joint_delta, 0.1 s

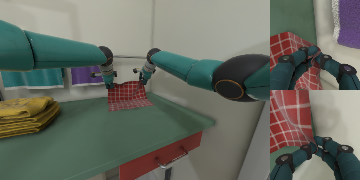R joints 70 20 -9 51 13 -58 18, 797 -224 995, 80 -2 -60, 60 -2 80, 0, tips 0 -3 145, 12 4 147, -12 3 148. L joints 87 10 -52 39 29 -52 -132, 767 -14 983, 79 -7 -61, 61 -5 79, 0, tips 0 7 146, 12 -3 147, -12 -1 146. Torso joints 482. Base. Head -14 14. Camera 199 -23 1087, 94 -24 -24, -24 -97 0

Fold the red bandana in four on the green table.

R478507503549509449499500t500522487i500482490m500481490 L492509504525518472490500t500477486i500520489m500518490 B500500500
